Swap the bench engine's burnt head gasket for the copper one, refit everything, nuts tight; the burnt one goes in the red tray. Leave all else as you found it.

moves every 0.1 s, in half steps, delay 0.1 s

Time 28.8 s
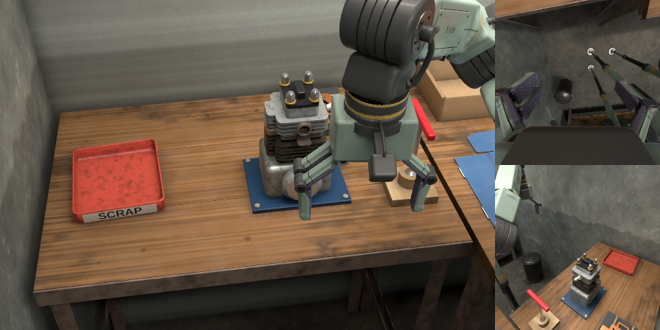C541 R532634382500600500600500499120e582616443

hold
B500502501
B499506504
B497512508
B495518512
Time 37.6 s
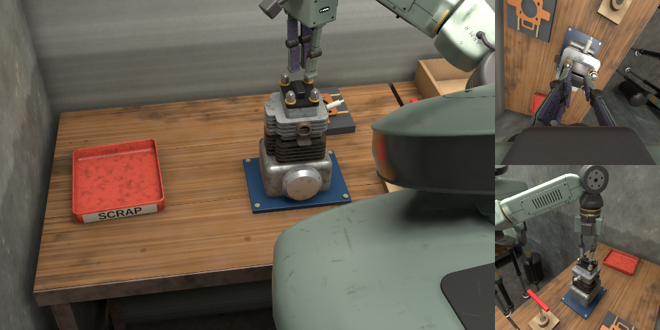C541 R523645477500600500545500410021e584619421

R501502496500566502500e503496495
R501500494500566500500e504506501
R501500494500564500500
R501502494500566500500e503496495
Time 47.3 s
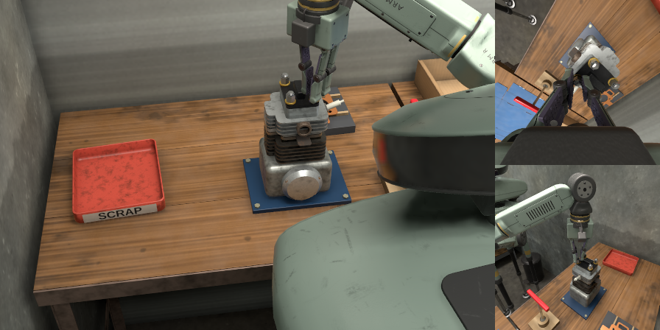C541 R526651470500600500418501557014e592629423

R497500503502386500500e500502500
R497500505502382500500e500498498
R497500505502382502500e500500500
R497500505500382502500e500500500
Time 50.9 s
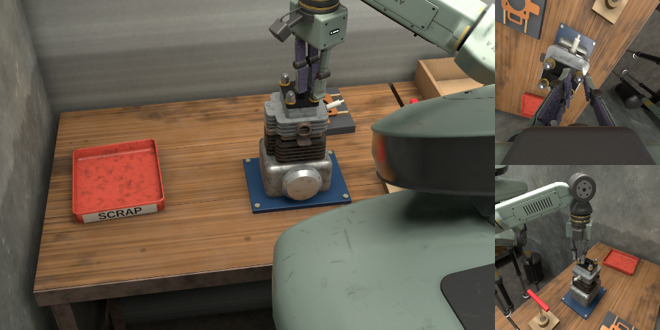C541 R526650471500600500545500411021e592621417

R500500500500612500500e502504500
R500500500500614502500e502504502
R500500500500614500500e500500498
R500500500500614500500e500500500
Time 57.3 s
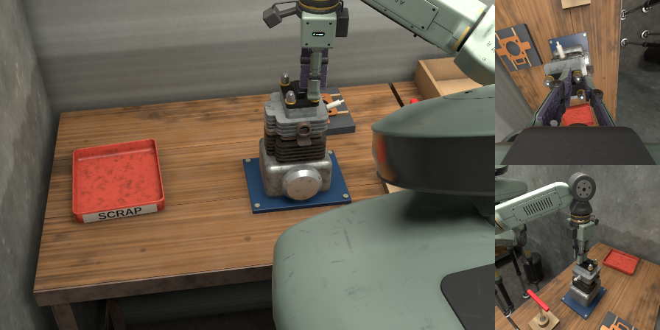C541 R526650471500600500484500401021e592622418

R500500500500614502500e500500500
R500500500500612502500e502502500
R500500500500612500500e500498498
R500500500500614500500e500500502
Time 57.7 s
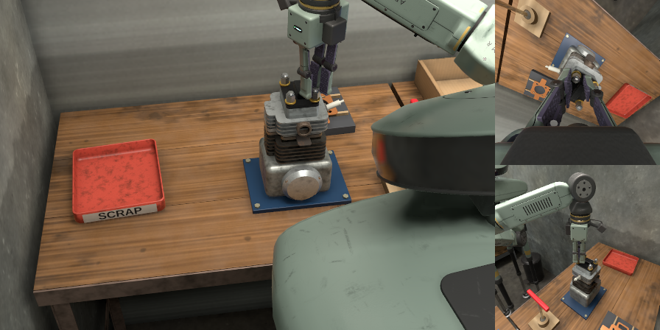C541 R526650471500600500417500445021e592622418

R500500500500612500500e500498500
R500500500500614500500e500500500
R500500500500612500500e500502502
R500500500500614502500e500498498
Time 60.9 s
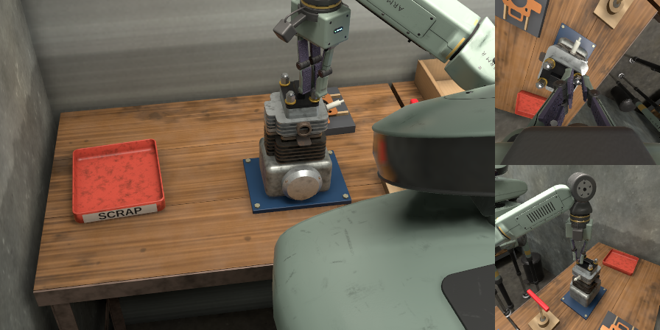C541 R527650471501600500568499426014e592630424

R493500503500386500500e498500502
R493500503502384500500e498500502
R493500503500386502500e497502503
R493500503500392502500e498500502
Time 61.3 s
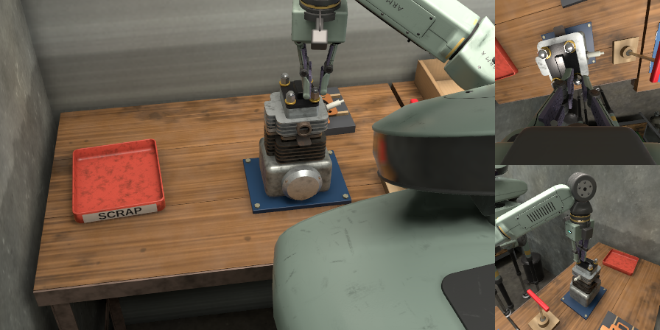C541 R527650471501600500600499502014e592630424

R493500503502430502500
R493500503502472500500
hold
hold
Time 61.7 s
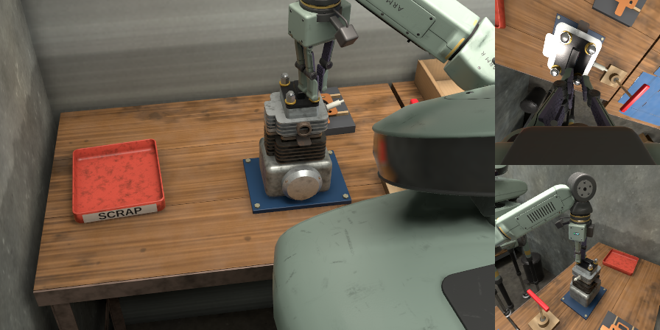C541 R526650471501600500587499550014e591631424

R493500503502500502510
R493500503502508502507
R496502501502530502500
R500502500500554502500
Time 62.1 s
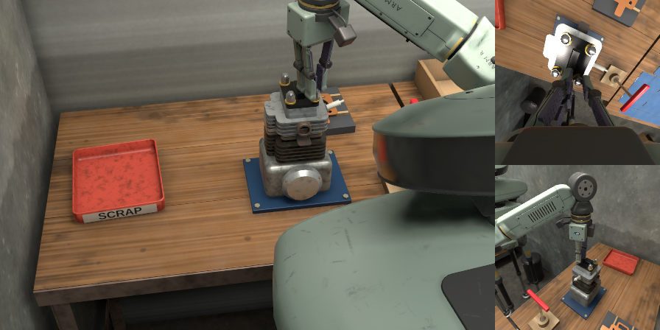C541 R526650471500600500588499548019e591630424

R502500498500582502500
R500500498500602500500e504462472
R501500496500610500500
R498500498500614500500e500474480
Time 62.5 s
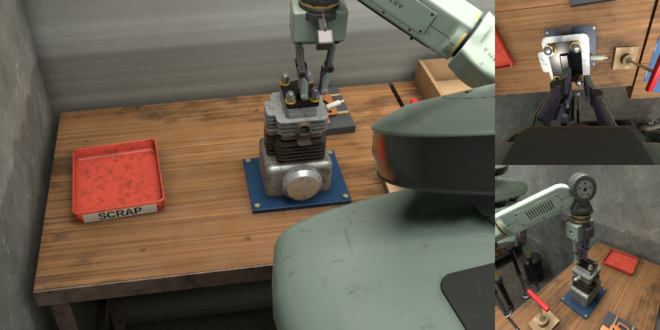C541 R526650471500600500600500495021e592625421

R500500500500614502500e500486490
R500500500500612502500e502500500
R500500500500616500500e500500500
R498500500500614500500e500500500
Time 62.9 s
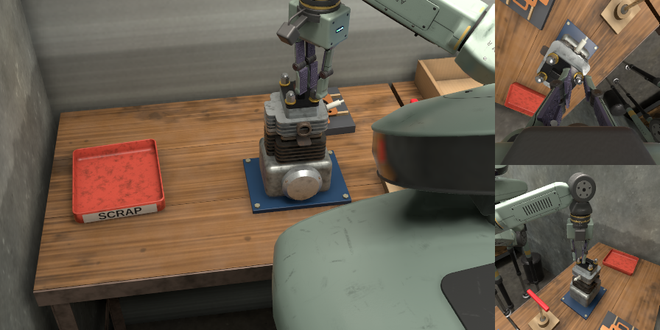C541 R526650471500600500563500422021e592622418

R500500500500616500500e500502500
R500500500500614500500e500498498
R500500500500614500500e500502502
R500498500500612500500e500500500
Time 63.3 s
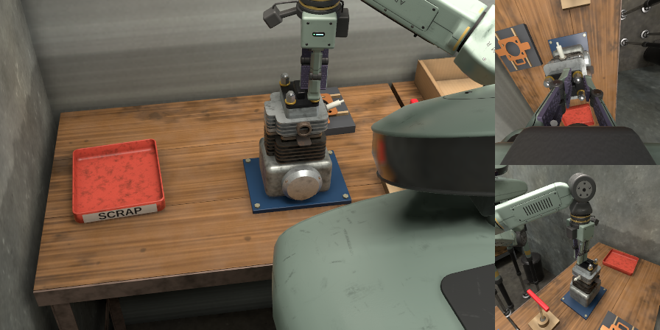C541 R526651471500600500484500401021e592622418

R500500500500614500500e502502500
R500500500500614500500e502502500
R500500500500612500500e500498498
R500500500500612500500e500502500
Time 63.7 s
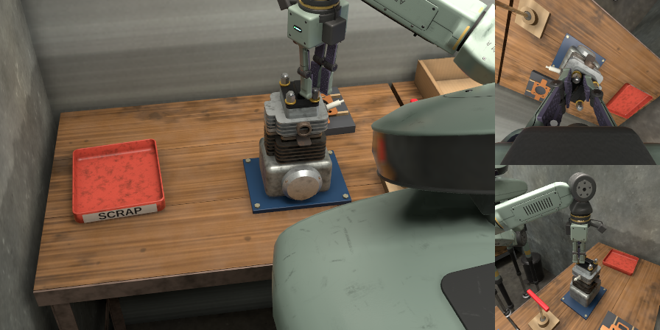C541 R526650471500600500416500446021e592622418

R500500500500614500500e500500498
R500500500500612500500e500500498
R500500500500614500500e500500500
R498500500500614500500e500498498
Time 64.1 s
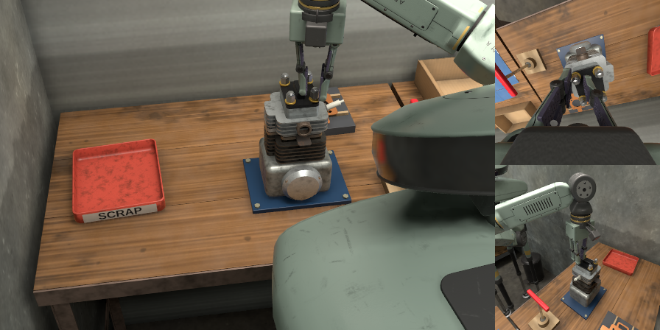C541 R526650471500600500403500525021e592622418

R498500500500614500500e500502502
R498500500500610500500e500500500
R498500502500606500500e500502502
R498500502500596500487
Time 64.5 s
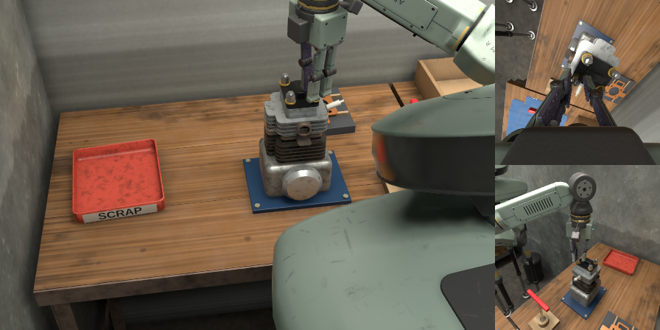C541 R526650471500600500453500588021e592622418

R500502500500562500500
R502500500500524500500
R500500500502494500500
R500500502502470500500
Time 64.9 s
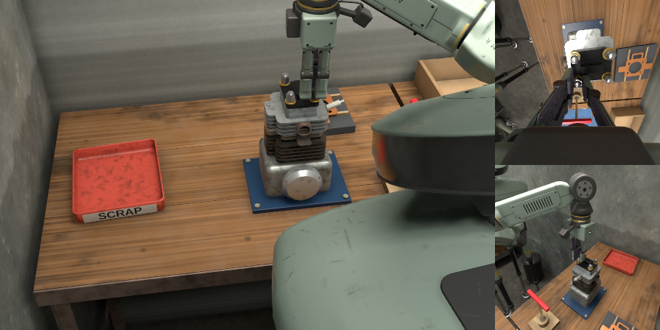C541 R525650470500600500498500600014e591620417

R500500500500434500500e502530521
R500498500500404500500
R500498502500390500500
R502498502500388500500
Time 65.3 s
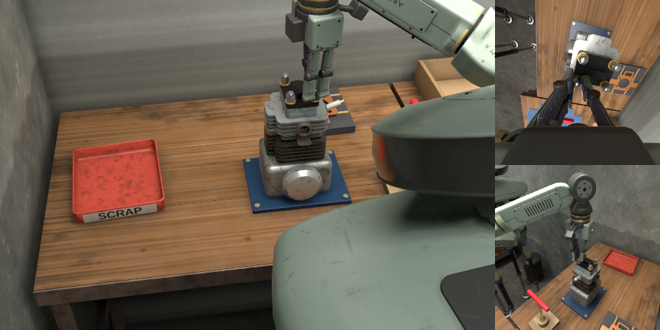C541 R525650470500600500456500590014e592625420

R501498504502386500500
R499498504502386502500e499518512
R499498506502384502500e501506504
R499498506502386500500e500500500
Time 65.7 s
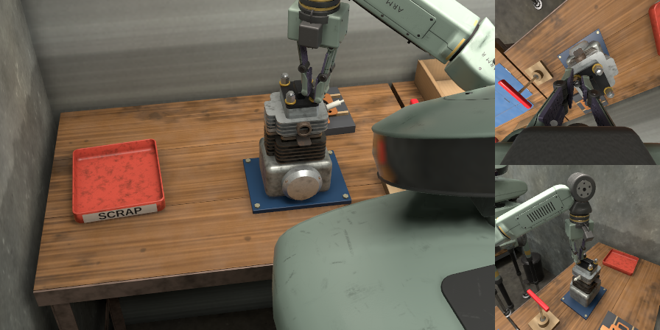C541 R526650469500600499404501530014e592631424

R496498507504386501500e500498498
R496498507502386502500e500498498
R497498505502386502500e500500500
R495498505502384502500e500500500
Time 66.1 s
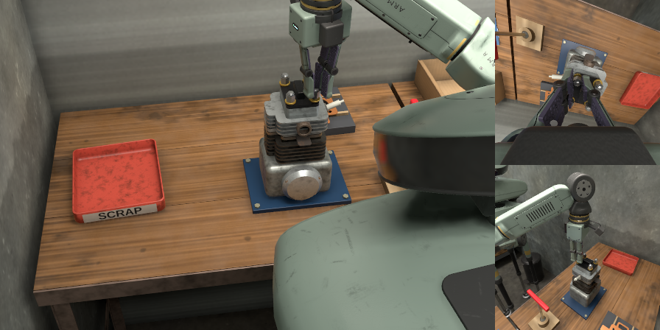C541 R527650470501600499413500451014e592630424

R495498505502386502500e500500500
R495498505502386502500e498500502
R495498505502386502500e498500502
R493498505502386502500e498498502
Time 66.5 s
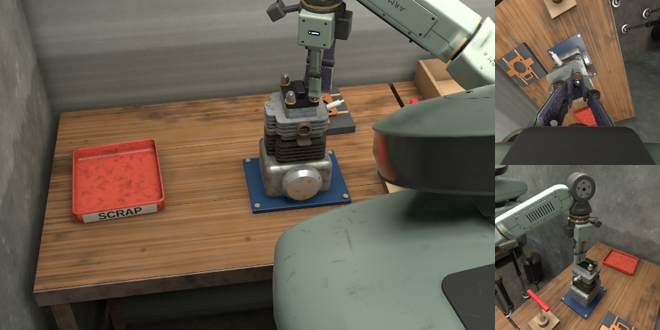C541 R527650470501600500478500402014e592630424

R493498505502384502500e498498502
R493496503502386502500e498498502
R493496503500386500500e495500503
R491496502500384500500e495500503
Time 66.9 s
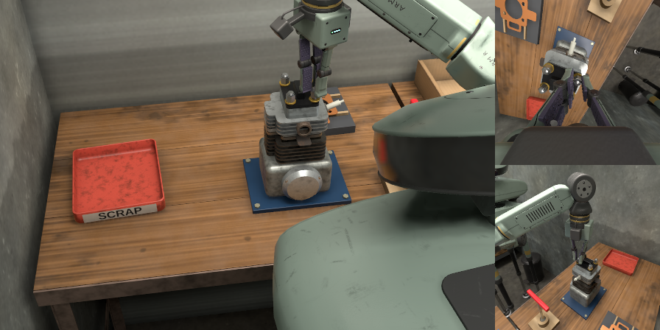C541 R527650471500600500556500417014e592630424

R491496502500386502500e498498500
R491496502500386502500e498498500
R491496502502386502500e498500502
R492496500502386502500e498500502
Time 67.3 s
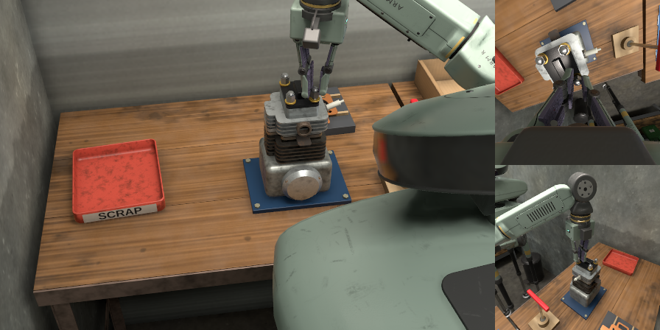C541 R527650471501600500599499485014e591630424

R492496500500386502500e498500502
R492496500500392502500e498498502
R494496501500430502500e498498502
R494496501502474502500
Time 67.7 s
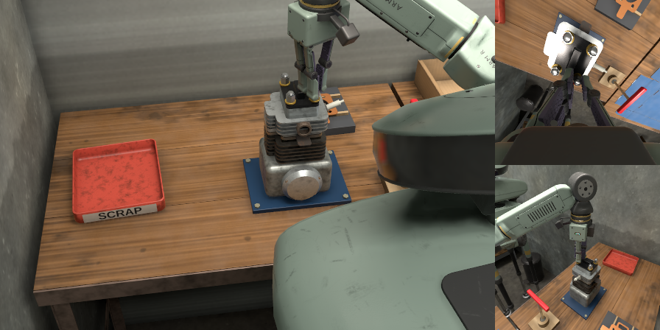C541 R526650471501600500579500562014e591630424

hold
hold
R493480492500508500500
R495468478500522500500e498470481
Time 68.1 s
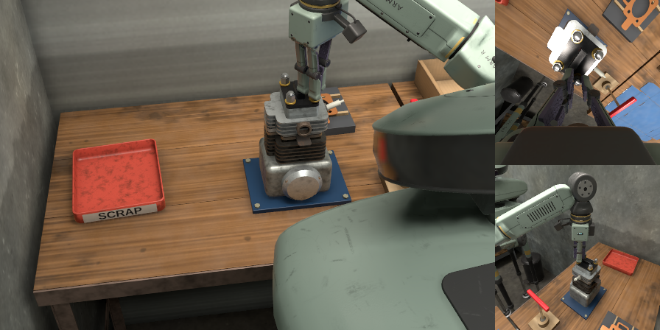C541 R526650471500600500572500570014e592630424

R494470452502550502500e514462464
R493492431500576502500e529464453
R499514449498572502500
R501514478498540502500
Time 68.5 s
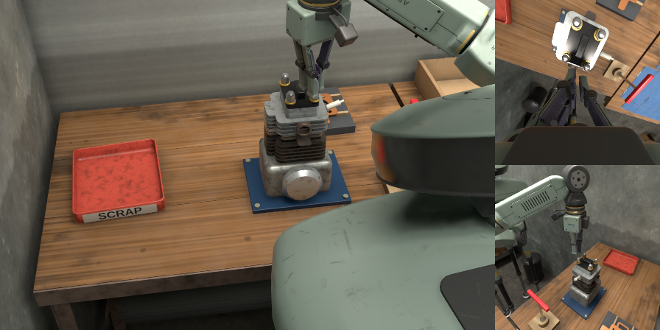C541 R525646462500600501591499541006e594623418

hold
hold
R500496500500536500525
R500490500500574500500e496486491
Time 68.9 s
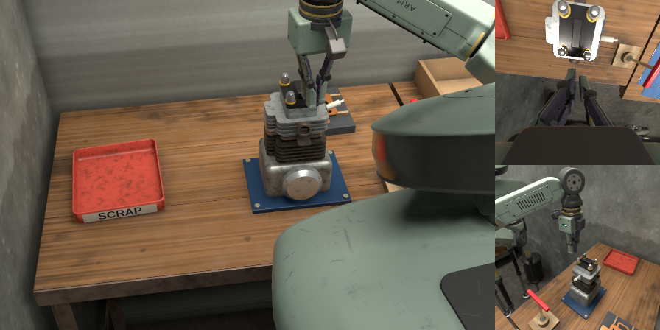C541 R525648460500600500597500525006e596622415

R500486500500590500500e497492497
R500490502500590500500e496498501
R501492504500590500500e497492497
R501492504500590500500e497494497
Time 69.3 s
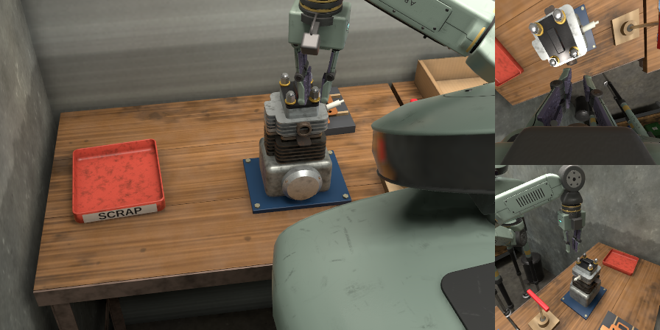C541 R525645460500600500594500466025e595619414

R501494506500592500500e497502503
R500498508500590500500e496498501
R502498511500590502500e498500502
R502498511500592500500e498500502
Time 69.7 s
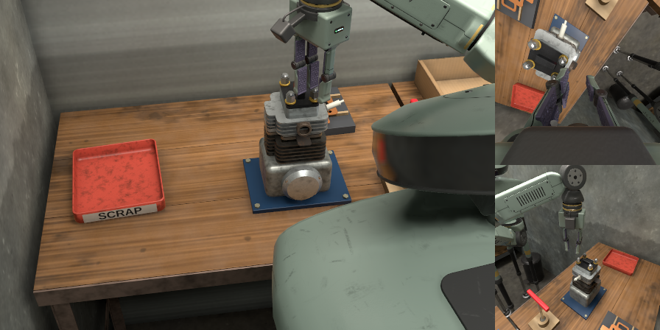C541 R525644461500600500553500415031e594619414

R502500511500592500500e496506507
R501502513500590500500e498498502
R501502513500590500500e497500503
R502500511500590500500e496496501
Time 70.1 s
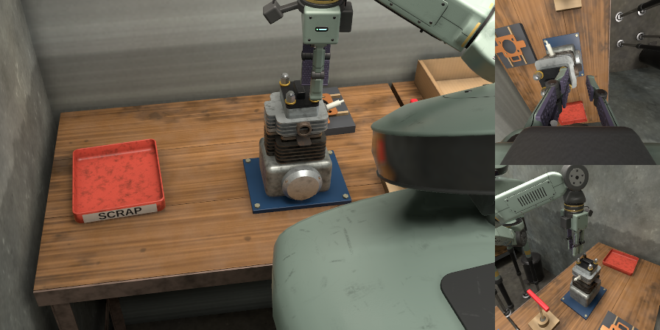C541 R526644463500600500489500401031e593619415

R500500510500590500500e495502503
R501500513502590500500e496506507
R501500513500590500500e496504507
R501500513500592500500e497502505
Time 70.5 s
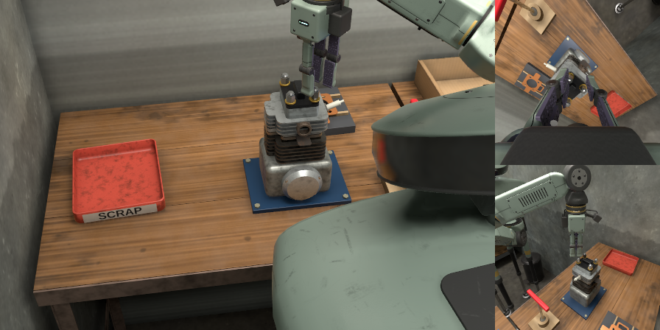C541 R526644466500600500430500428031e592619416

R502500511500590500500e495500503
R502502511500590500500e495494497
R501500513500590500500e496498501
R502500511500584500500e496494499
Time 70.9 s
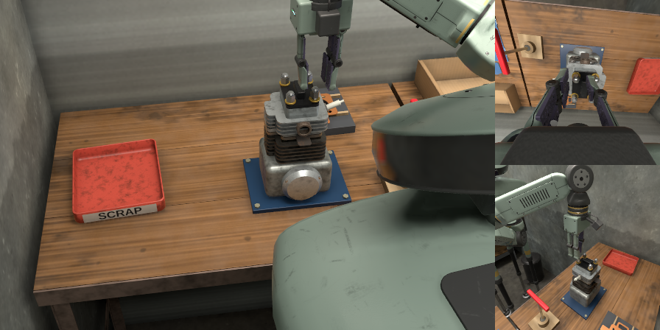C541 R526645468500600500401500488031e591619416

R501500506500554500500
hold
R500500500
hold
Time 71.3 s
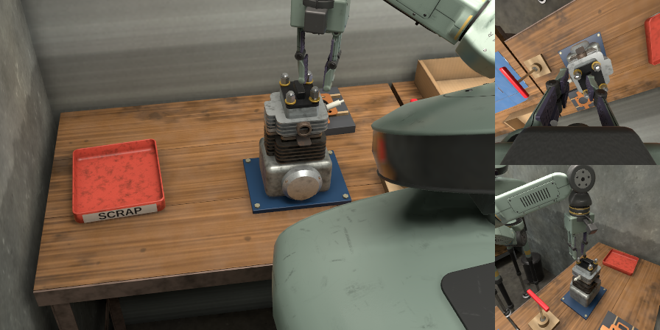C541 R526644470500600500404500528031e591618416

R500502500500500500491
R500514500500502500500
R500526500
R500528502
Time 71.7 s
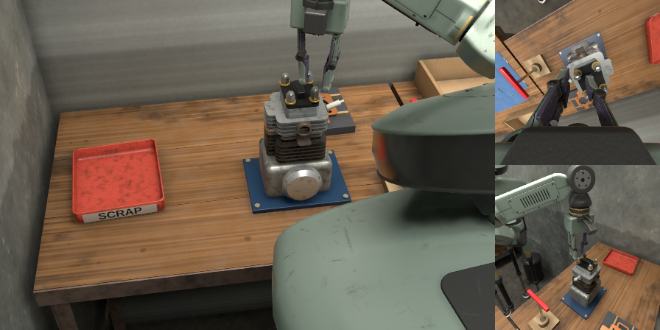C541 R526646470500600500404500528025e591618416

R500524500
R500514500
hold
R500500500
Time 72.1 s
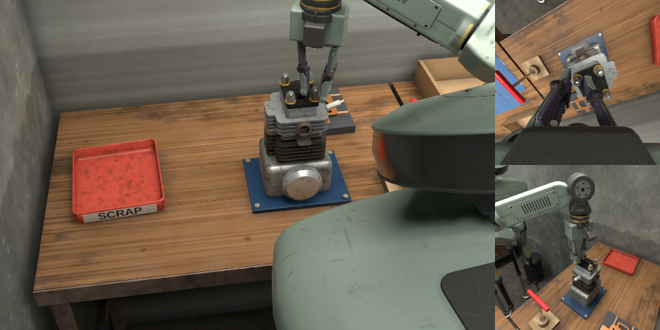C541 R526651470500600500404500528022e593620416

R500500500500500500486
hold
hold
hold
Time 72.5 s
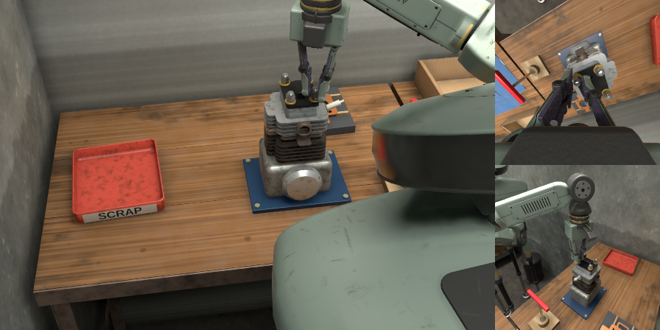C541 R526651470500600500404500528014e593620416

hold
hold
R500500500500494500500
R500500500500456500500
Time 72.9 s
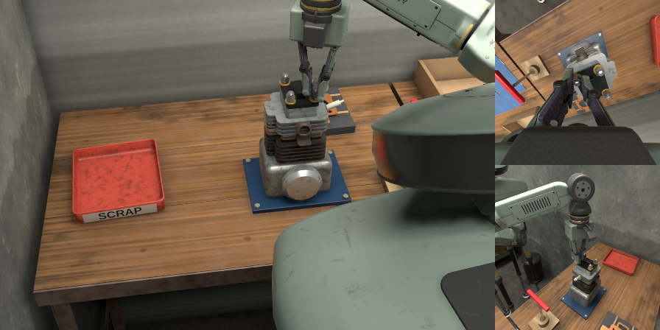C541 R526651470500600500404500528014e593620416

R502498500500414500500
R502498500500392500500
R502498500502388500500
R502498500502384500500
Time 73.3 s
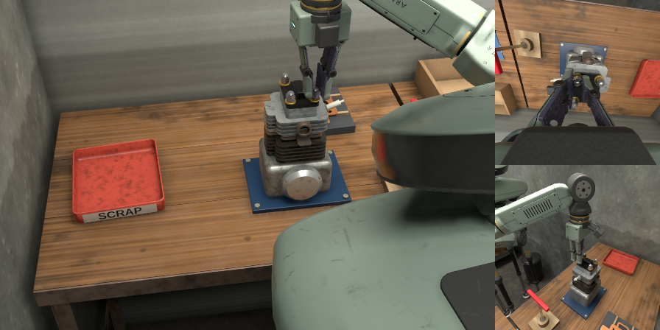C541 R527651470500600500406500467014e593625420

R502498500500386500500e496526518
R502498502500388500500e496510507
R502498502500386500500e498500502
R502496502500388500500e498496500
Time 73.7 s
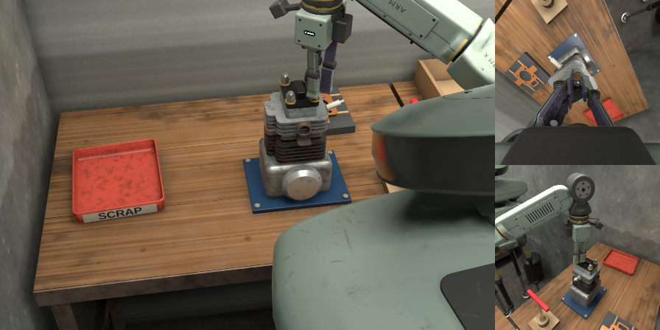C541 R527650470500600500461500408014e593631423

R500496502500386500500e498496500
R500496502500388500500e498498502
R500496502500388500500e498498502
R500496502500388500500e498496500
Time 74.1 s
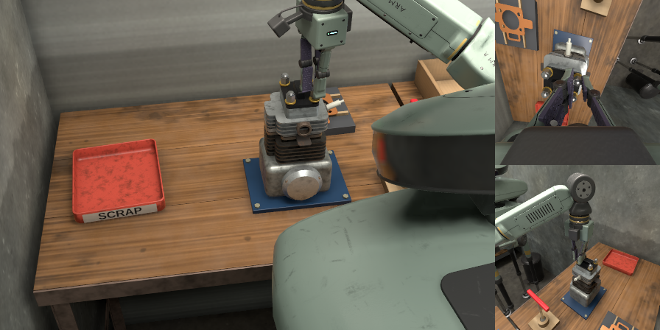C541 R527650471500600500542500409014e593631424

R500496502500386500500e498496500
R498494502500386500500e496498501
R498494502500384500500e496498501
R498494502502384500500e498496500
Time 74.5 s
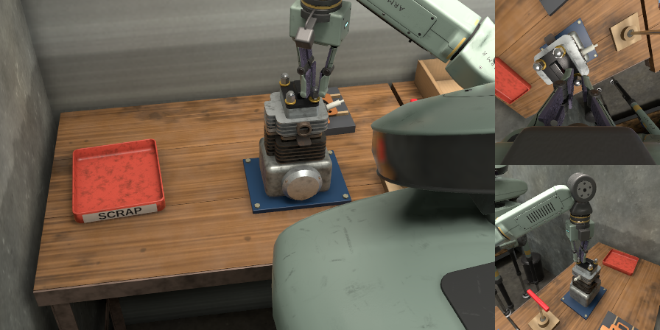C541 R527650471500600499595500470014e592630424

R498494500502386500500e498496500
R498494500500388500500e498496498
R498494500500392500500e496496499
R498498500500434500500
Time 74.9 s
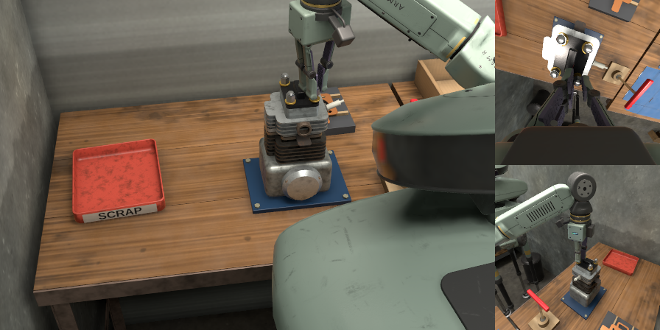C541 R526650471500600500586500551014e592630424

R500500500500476500500
hold
hold
R498486489500510500500
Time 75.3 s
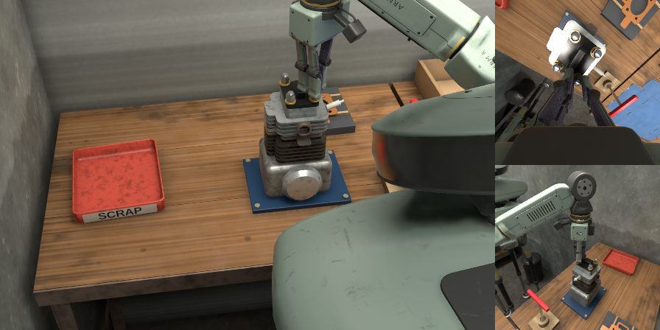C541 R526649471500600500574500567014e592630424

R499474477500522500500e502468480
R500478455500550500500e516460465
R499498438500576500500e529464453
R499522442500588500500e532470450
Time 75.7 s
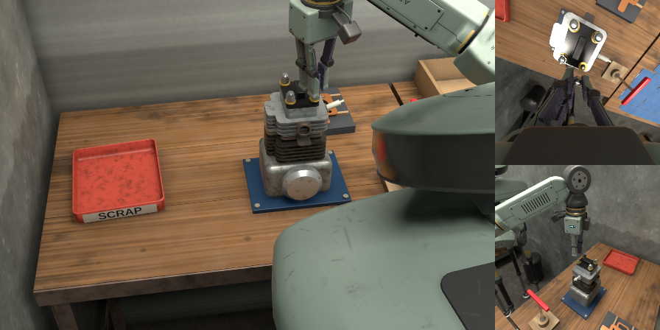C541 R526646464500600501589500545014e593625420

R499542451498592502500e533490464
R499566459498594502500e535514479
R502584466500594502500e536536494
R502592474500592500500e532532493
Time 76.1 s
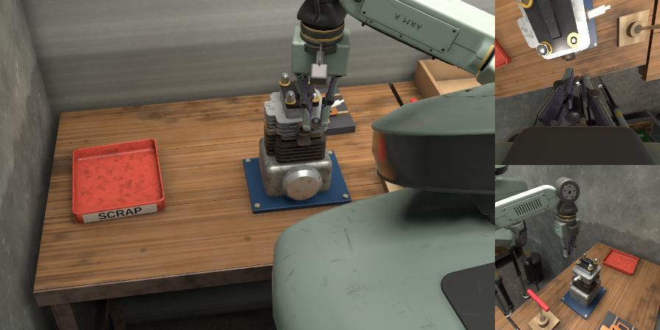C541 R526657454500600500598500479014e600623412

R499590477500592502500e527534498
R499590477500594502500e524538501
R500588480500592502500e522540503
R502590482500592500500e518534502
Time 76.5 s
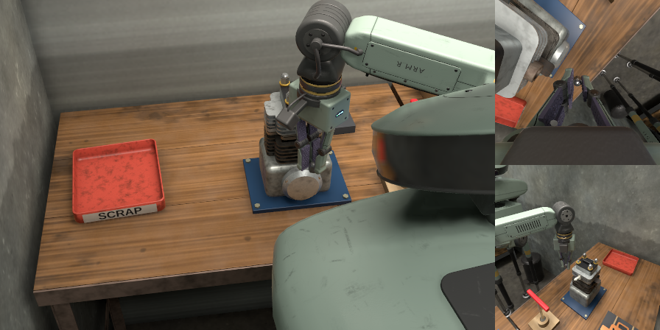C541 R526676449500600500563500422014e606630412

R500590480500594500500e518536504
R498586479500592500500e515524499
R500582482500588502500e511536505
R501570486500570502500e509536506
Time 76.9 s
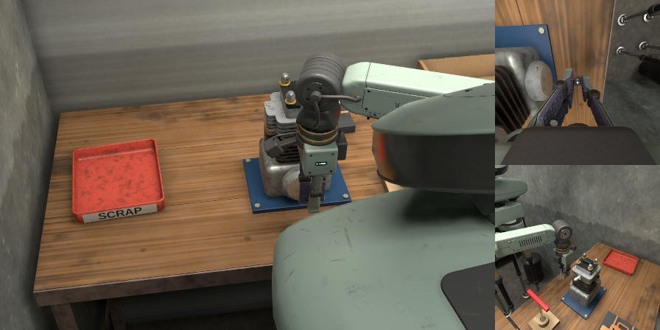C541 R526696445501600500500500400014e610637412

R500550492500544500500e507520504
R499536496500522500500
R500526498
R500514500
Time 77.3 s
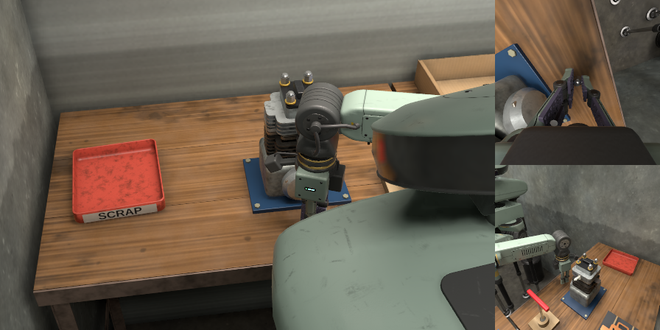C541 R526706443500600500472500404013e611642413

hold
R500502500
hold
R500502500500500500513
hold
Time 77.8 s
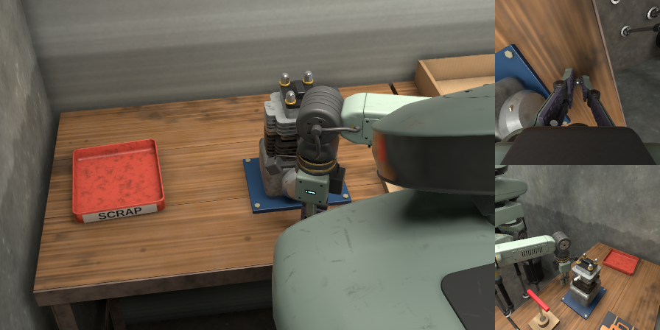C541 R526707443500600500472500404013e612643413

hold
hold
hold
hold
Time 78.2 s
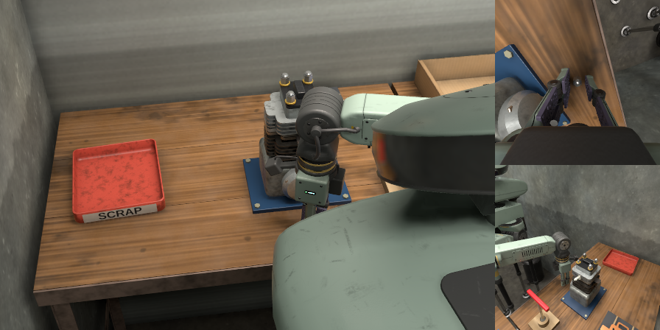C541 R526707443500600500472500404027e611643413

R500496500
R500480500
R500458502500504500494
R498436508500526500500
R497420514500550500500e486468497
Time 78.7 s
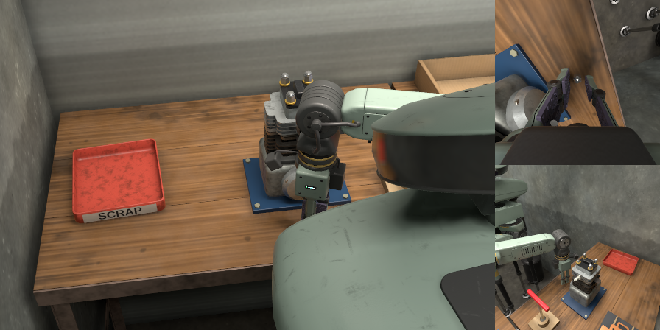C541 R526703443500600500471500404026e611641413

R494404519500566500500e481468502
R493396521500574500500e478468505
R493392521500578500500e472460504
R493390523500580500500e468458505
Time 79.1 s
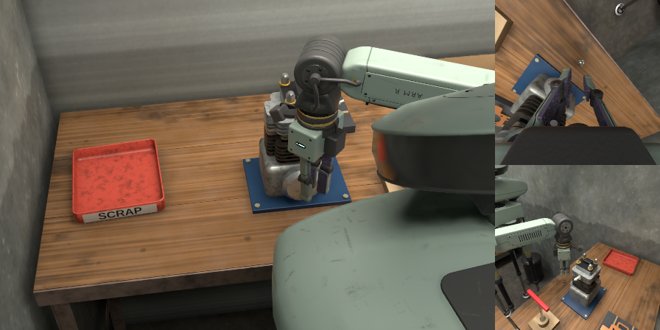C541 R525683447500600500432500426021e608634412

R493392523500578500500e464456504
R493392523500574500500e462458506
R492392525500568500500e457458507
R492396529500568500500e452452504
